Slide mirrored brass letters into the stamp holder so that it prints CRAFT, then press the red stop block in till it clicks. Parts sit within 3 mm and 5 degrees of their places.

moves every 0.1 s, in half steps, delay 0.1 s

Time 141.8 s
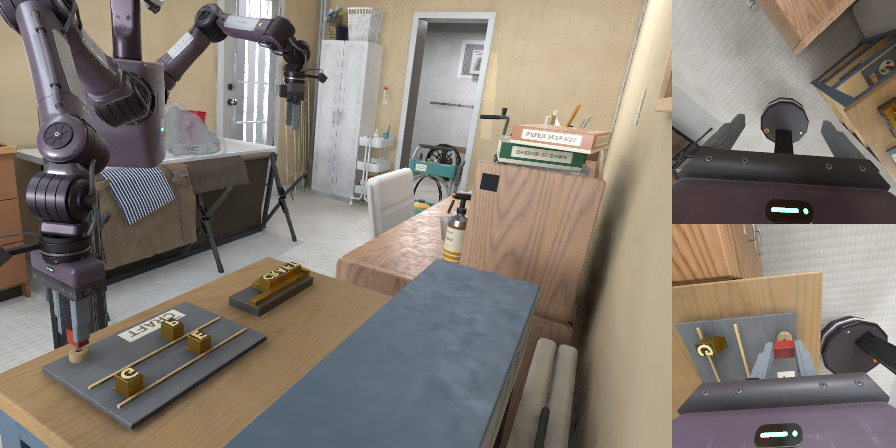C517 R414599403500600500414500550029e379478453 L473536608500600500524500403110e402463640

R514456519
R531478536
R550492557500498500500
R566496572
R571498579
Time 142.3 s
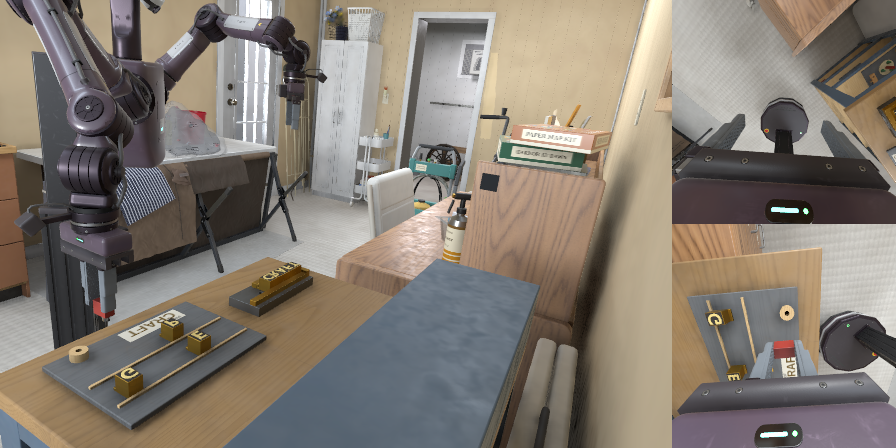C517 R425593415500600500413500550029e380474456 L473536608500600500524500403110e402463640

R571500581
R571500581
R571498581
R571498581
R571498581
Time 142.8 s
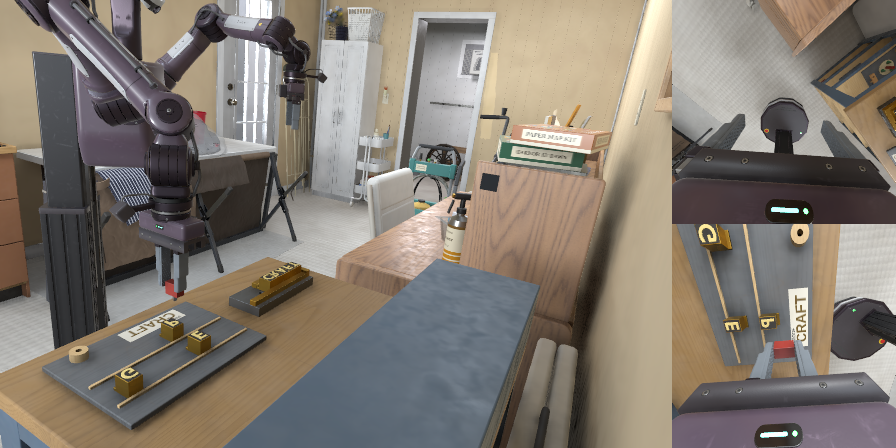C517 R445593437500600500413500550029e386477454 L473536609500600500524500403110e402463640

R573498581e552526489
R571500581500498500500
R568500577
R566498572
R556498564
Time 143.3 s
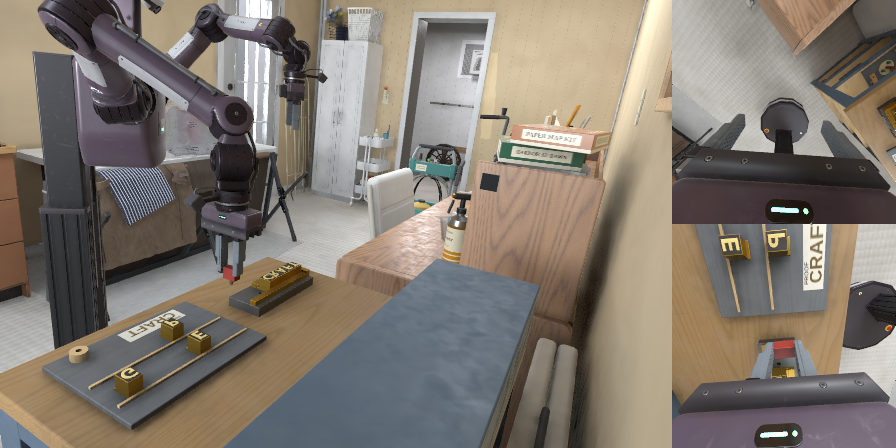C517 R465593458500600500413500549029e400485451 L473536609500600500524500403110e402463640

R545498553
R534498540
R521498528
R511504515
R503508508
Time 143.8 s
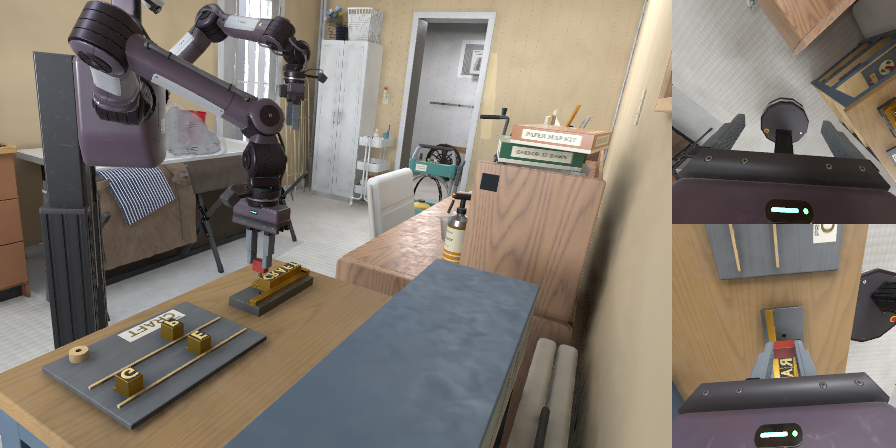C517 R474594467500600500413500549029e409491451 L473536609500600500524500403110e402463640

R498508504
R497508501
hold
R496500500
hold
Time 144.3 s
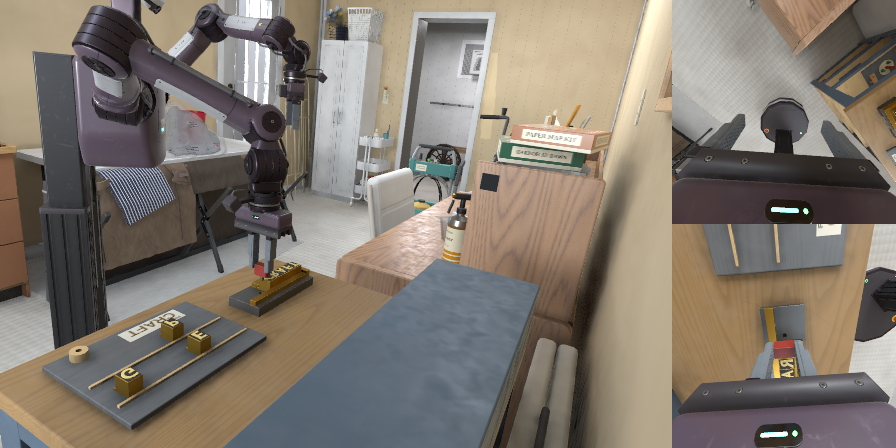C517 R475596467500600500413500549029e409492451 L473536608500600500524500403110e402463640

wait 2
R497498501
hold
R497502503
R495506502
R495514502
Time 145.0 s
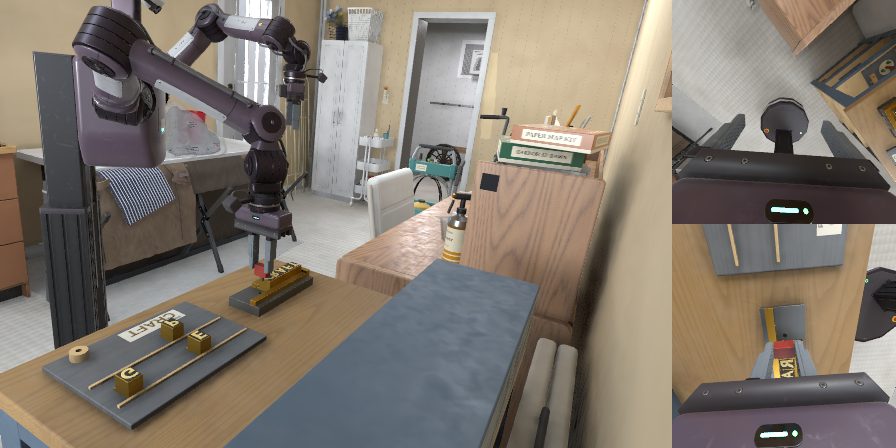C517 R475596468500600500413500549029e410493451 L473536609500600500524500403110e402463640

R496522500
R497522501
R497518501
R497512503
R497506503
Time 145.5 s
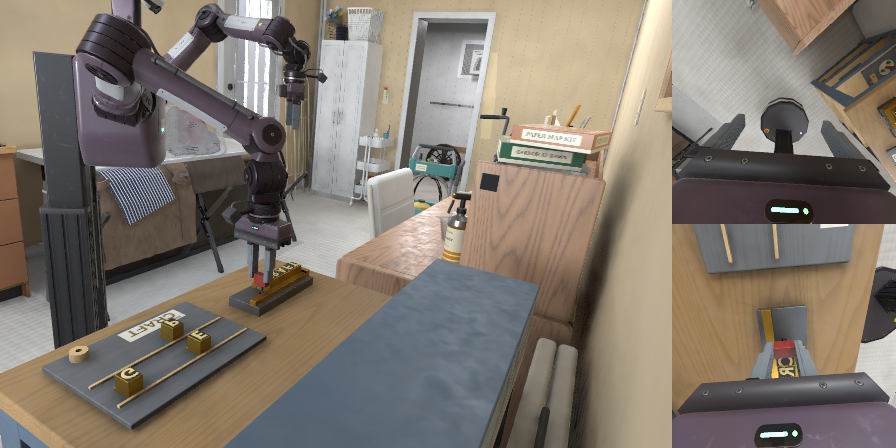C517 R474602468500600500413500549029e412496450 L473536608500600500524500403110e402463640

R497502503
R497502501e509496506
R496504500
R495508502
hold
